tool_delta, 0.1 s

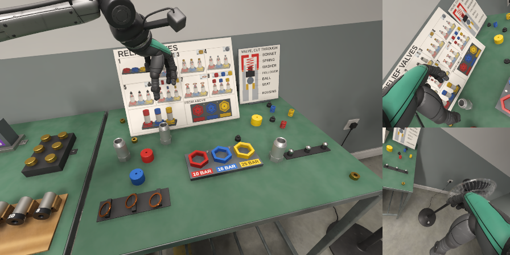R 554 74 6, -1 100 0, 29 0 96, 96, tips 15 -12 123, 21 106 124, 4 106 125, -13 107 122, -28 104 102. L -82 217 453, -1 100 -1, -31 -1 -95, 76, tips 15 0 124, 24 -90 126, 6 -93 125, -10 -40 66, -22 -39 60. Base. Head 18 30. Camera 431, -3 62 78, 100 5 0

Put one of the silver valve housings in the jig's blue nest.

R500500500 L489497547500501500481t500488500i500504500m500512500r500500500l500500500 B500500500
